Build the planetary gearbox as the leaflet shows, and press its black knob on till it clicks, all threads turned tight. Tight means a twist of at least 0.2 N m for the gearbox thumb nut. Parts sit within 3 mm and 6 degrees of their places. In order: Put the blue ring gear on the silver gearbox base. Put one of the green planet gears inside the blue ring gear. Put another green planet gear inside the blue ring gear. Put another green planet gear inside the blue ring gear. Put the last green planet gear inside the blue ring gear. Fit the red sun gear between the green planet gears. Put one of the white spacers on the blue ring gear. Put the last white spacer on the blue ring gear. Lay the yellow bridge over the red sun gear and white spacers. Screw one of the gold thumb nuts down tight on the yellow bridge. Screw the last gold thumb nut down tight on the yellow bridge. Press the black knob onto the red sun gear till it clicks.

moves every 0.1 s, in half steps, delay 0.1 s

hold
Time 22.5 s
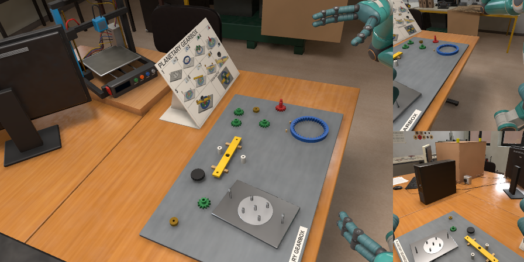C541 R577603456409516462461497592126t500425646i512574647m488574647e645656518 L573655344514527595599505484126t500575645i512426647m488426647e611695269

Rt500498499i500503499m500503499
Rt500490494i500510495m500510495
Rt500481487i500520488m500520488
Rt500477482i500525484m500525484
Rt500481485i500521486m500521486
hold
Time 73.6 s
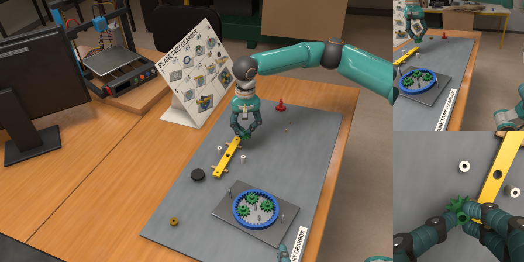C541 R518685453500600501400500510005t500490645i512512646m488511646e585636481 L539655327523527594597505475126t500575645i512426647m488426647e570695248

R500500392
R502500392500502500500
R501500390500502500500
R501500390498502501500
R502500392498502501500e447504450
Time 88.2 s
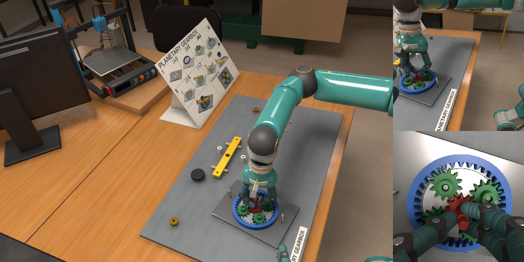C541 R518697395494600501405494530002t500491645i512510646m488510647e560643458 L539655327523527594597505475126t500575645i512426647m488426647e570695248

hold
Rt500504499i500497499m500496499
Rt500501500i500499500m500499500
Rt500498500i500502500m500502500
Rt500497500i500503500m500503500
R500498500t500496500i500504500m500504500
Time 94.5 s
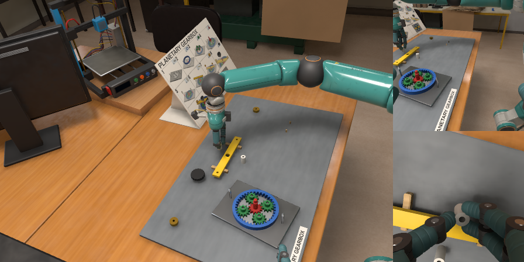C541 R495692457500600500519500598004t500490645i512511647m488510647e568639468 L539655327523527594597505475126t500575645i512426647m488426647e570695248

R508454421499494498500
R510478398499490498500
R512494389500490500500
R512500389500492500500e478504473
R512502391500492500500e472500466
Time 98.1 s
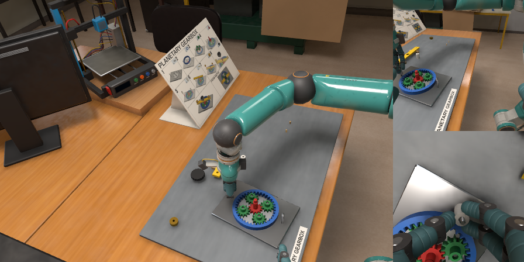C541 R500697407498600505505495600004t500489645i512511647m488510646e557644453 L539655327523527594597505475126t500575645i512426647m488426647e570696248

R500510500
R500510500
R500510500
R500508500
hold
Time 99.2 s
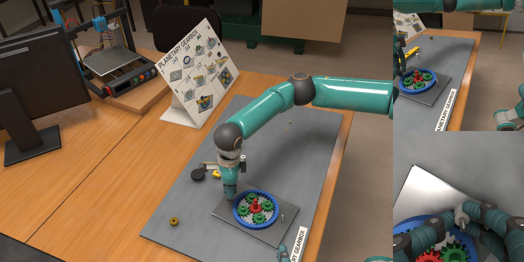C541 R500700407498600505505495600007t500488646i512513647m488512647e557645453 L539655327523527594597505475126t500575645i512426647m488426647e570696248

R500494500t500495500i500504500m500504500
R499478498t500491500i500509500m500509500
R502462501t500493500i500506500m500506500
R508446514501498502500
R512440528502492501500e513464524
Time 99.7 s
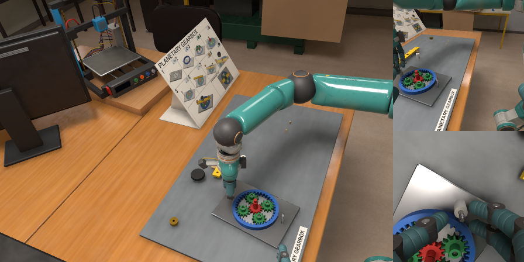C541 R501692408497600505504495600024t500479646i512520647m488519647e557642454 L539655327523527594597505475126t500575645i512426647m488426647e570696248

R515456531508470506500e518466530
R517478533515448510500
R521492538518438512500
R522498544518436512500
R524500550516436512500
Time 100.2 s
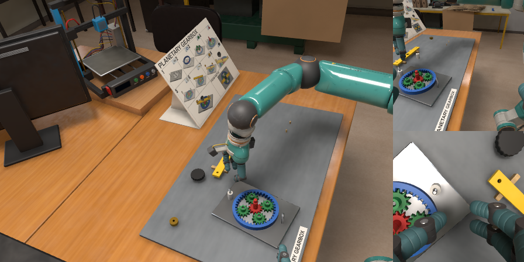C541 R505686417486598513467483593024t500479646i512520647m488520647e562637462 L539655327523527594597505475126t500575645i512426647m488426647e570695248

R526500551516436512500
R525502547516436512500
R523504546518438512500e562486552
R523508546516444512500e567484550
R526512549513452509500
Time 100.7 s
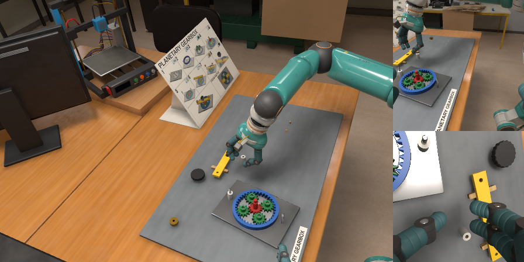C541 R511687431465593513423464552024t500479646i512520647m488520647e581633479 L539655327523527594597505475126t500575645i512426647m488426647e570695248

R527520555507472504500
R526526557
R521526546
R514520529500500500500
R506512515
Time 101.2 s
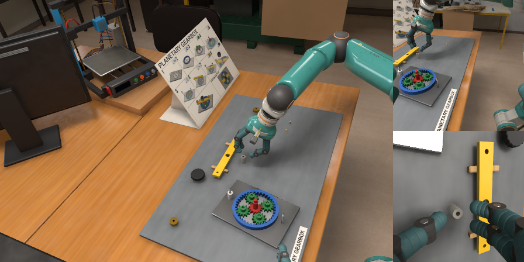C541 R517692443462592512418461541024t500479646i512520647m488520647e594633486 L539655327523527594597505475126t500575645i512426647m488426647e570695248

hold
hold
hold
R498502501500490494500
R495504503501478487500
R493508506501464479500
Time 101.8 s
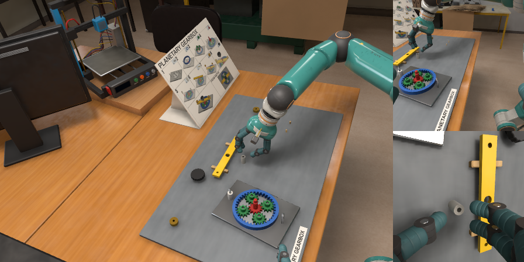C541 R517693444464593510415463537024t500479646i512520647m488520647e594633486 L539655327523527594597505475126t500575645i512426647m488426647e570695248

R492512508503452472500
R490512509504444468500
R489512507503442466500
R491512505502446468500
R493512504501454475500
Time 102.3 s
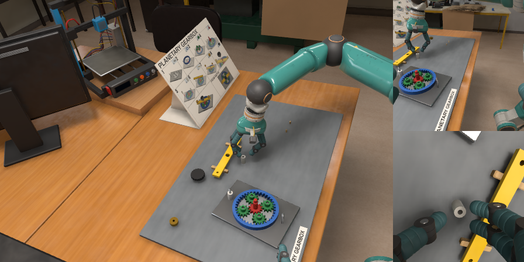C541 R515696446488599500401488493024t500479646i512520647m488520647e586635482 L539655327523527594597505475126t500575645i512426647m488426647e570695248

R493514506502468483500
R495518505501482489500e482502488
R497520503501492496500
R498522501
R501516502
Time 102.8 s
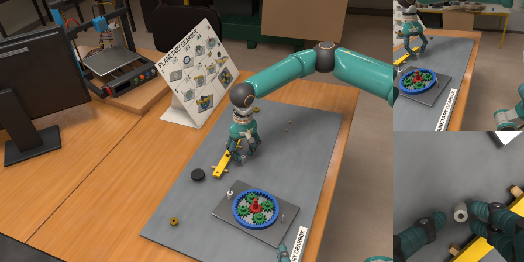C541 R514701446500600500404500472024t500479646i512520647m488520647e581637479 L539655327523527594597505475126t500575645i512426647m488426647e570695248

hold
R500500500
hold
Rt500505500i500495500m500495500
hold
Rt500505500i500495500m500495500
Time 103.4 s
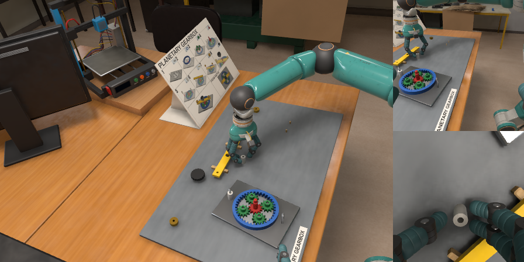C541 R514702447500600500404500472018t500482646i512517647m488517647e581637479 L539655327523527594597505475126t500575645i512426647m488426647e570695248

Rt500505500i500494500m500494500
Rt500505500i500494500m500495500
Rt500505500i500494500m500494500
Rt500505500i500494500m500494500
Rt500501500i500494500m500499500
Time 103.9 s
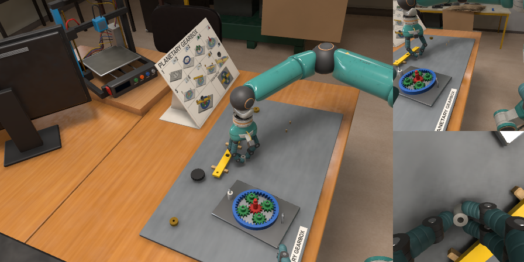C541 R514702447500600500404500472007t500487646i512511647m488511647e581637479 L539655327523527594597505475126t500575645i512426647m488426647e570695248

Rt500504498i500498498m500497498
Rt500507496i500496497m500495497
Rt500511495i500495496m500492496
Rt500508497i500495498m500494498
R500496500
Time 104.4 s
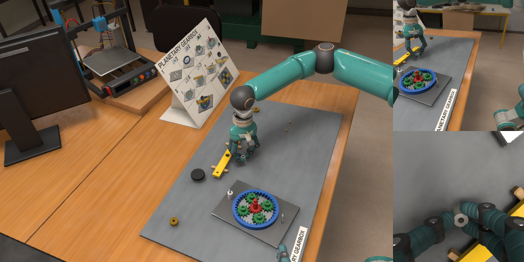C541 R514702447500600500404500472005t500488645i512510646m488510647e581637479 L539655327523527594597505475126t500575645i512426647m488426647e570695248

R500482500m500494498
R499460498i500494498
R502436491
R506424482500498500500t500508497m500493497
R512438461500490500500
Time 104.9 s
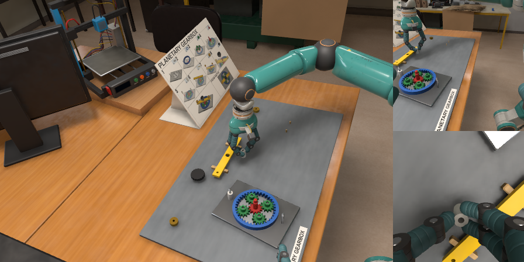C541 R515690445500600500404500472005t500488645i512510646m488511647e581633479 L539655327523527594597505475126t500575645i512426647m488426647e570695248

R517462441500480500500
R524482421501472498500m500493497
R527494408501468498500e471494479
R529500401500468500500
R531502400500468500500
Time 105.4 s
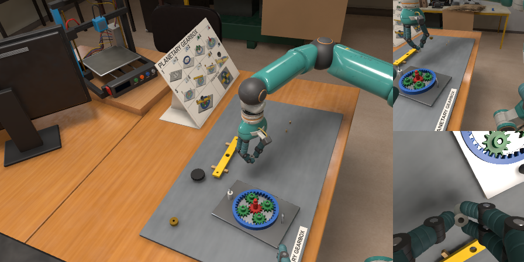C541 R521685424500600501414500449004t500488645i512510646m488510647e575631474 L539655327523527594597505475126t500575645i512426647m488426647e570695248

R531502400500468500500
R531502399498468501500
R531502399498468499500
R532502402499470498500
R529502409500472500500e456502445
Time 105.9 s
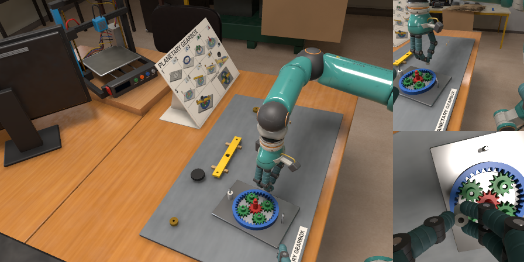C541 R530685397500600500432500426004t500488645i512510646m488510647e563633463 L539655327523527594597505475126t500575645i512426647m488426647e570695248

R525500423500476500500e464498450
R518500443498482501500e476496463
R510500462498488501500e486498477
R506502482e493500488
R502500493499498498500e497502495
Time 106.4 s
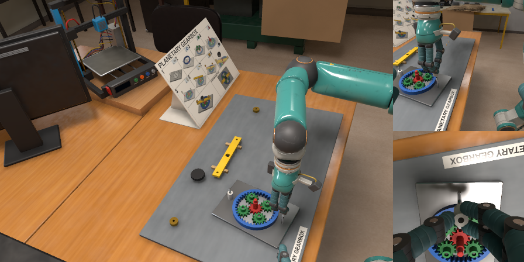C541 R534685383500600500444500417004t500489645i512510646m488510647e558633454 L539655327523527594597505475126t500575645i512426647m488426647e570695248

R500500500
hold
hold
R501502502499500502500
R501506502
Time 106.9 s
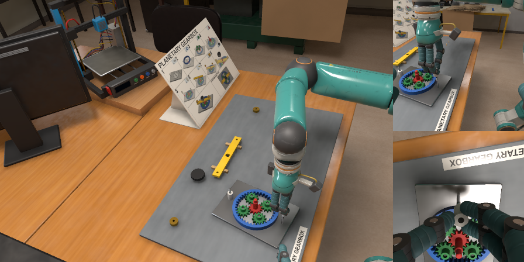C541 R534686383500600500444500417004t500488645i512510646m488510647e557633454 L539655327523527594597505475126t500575645i512426647m488426647e570695248

R502508501499500502500
R502508501498500501500
R501508504498500501500
R501510502
R500512500
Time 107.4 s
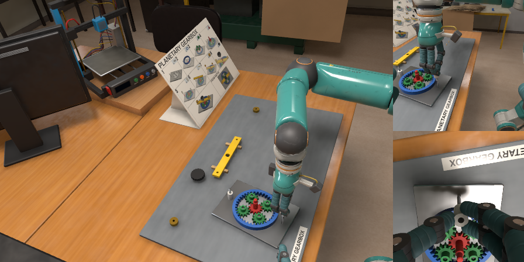C541 R534688384499600498444498417004t500488645i512510646m488510647e558634455 L539655327523527594597505475126t500575645i512426647m488426647e570695248

R500512500
R500510500
R500510500
R500510500
R500512500
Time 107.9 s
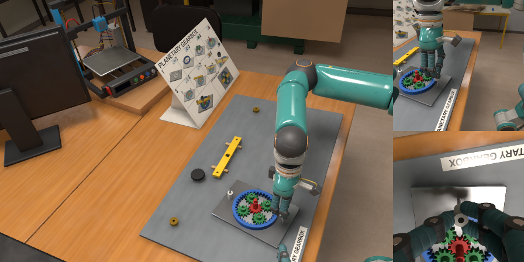C541 R534691384499600498444498417004t500488645i512510646m488510647e558636455 L539655327523527594597505475126t500575645i512426647m488426647e570695248

R500512500
R500510500
R500510500
R500510500
R500510500
